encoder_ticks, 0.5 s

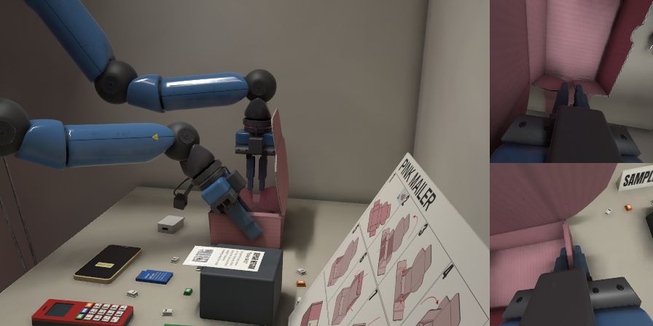R joints -31 16 72 -27 -56 43, 619 4 839, 66 -5 -75, -6 -100 1, 14. L joints 1 30 67 1 -97 -94, 611 216 870, 0 -2 -100, -100 6 0, 15. Torso joints 724. Base. Camera 663 -1057 1233, -6 97 -24, 100 7 3
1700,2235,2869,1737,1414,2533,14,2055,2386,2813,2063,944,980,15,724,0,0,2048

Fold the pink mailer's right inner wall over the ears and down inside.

1698,2253,2800,1712,1452,2569,9,2056,2394,2793,2064,953,979,15,724,0,0,2048
